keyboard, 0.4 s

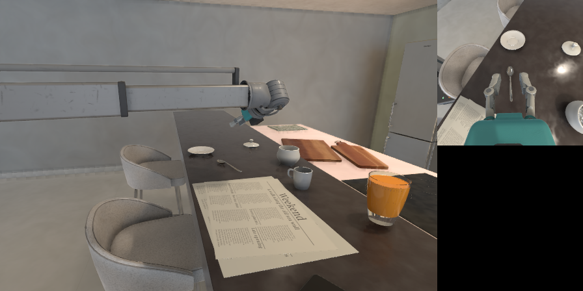R 67 164 874, -52 56 64, 77 0 63, 32. Camera 339, 0 27 96, 100 -1 0

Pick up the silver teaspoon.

> f40
